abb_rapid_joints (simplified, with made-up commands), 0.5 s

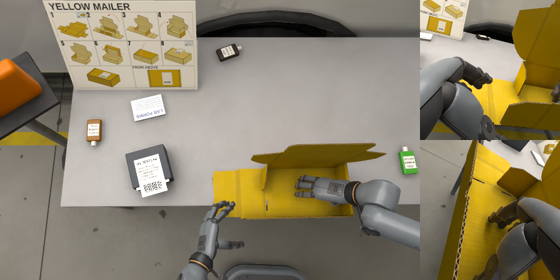R joints 56 52 -82 103 74 -36 -9, 512 -47 22, -3 -5 -100, 30 95 -5, 96, tips 17 -13 122, 29 104 124, 6 107 124, -18 107 121. L joints -33 46 -19 125 18 -10 71, 420 212 63, 31 -74 -60, -94 -33 -9, 96, tips 17 13 122, 29 -102 125, 6 -107 125, -18 -107 121. Torso joints 678. Base. Camera 423 293 1014, 25 0 -97, 4 -100 1
T_ROB_R: MoveAbsJ [56.2,51.6,-82.2,103.4,74.0,-35.6,-9.4], v10, fine, tool0;
T_ROB_R: g_MoveTo 96.0;
T_ROB_R: Set_thumb [17.1,-12.8,121.8];
T_ROB_R: Set_index [28.9,104.1,124.2];
T_ROB_R: Set_middle [5.6,107.3,124.0];
T_ROB_R: Set_ring [-18.0,107.1,120.8];
T_ROB_L: MoveAbsJ [-33.4,45.7,-18.7,124.6,17.8,-10.3,71.3], v10, fine, tool0;
T_ROB_L: g_MoveTo 96.0;
T_ROB_L: Set_thumb [17.2,12.5,121.7];
T_ROB_L: Set_index [28.7,-102.3,124.7];
T_ROB_L: Set_middle [5.6,-106.9,124.5];
T_ROB_L: Set_ring [-18.0,-107.4,120.8];
Set_torso [677.7];
Set_base [0.0,0.0,0.0];

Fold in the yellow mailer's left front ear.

T_ROB_R: MoveAbsJ [56.9,49.8,-83.2,100.9,74.8,-38.0,-9.1], v20, fine, tool0;
T_ROB_R: Set_thumb [17.2,-12.9,121.8];
T_ROB_R: Set_index [28.7,106.0,124.0];
T_ROB_R: Set_middle [5.6,104.7,126.0];
T_ROB_R: Set_ring [-18.4,107.0,120.8];
T_ROB_L: MoveAbsJ [-41.5,49.4,-21.9,126.9,15.9,-2.3,66.5], v150, fine, tool0;
T_ROB_L: Set_thumb [17.7,12.6,122.2];
T_ROB_L: Set_index [29.0,-107.2,122.8];
T_ROB_L: Set_middle [5.6,-106.5,124.5];
T_ROB_L: Set_ring [-17.6,-106.6,121.3];
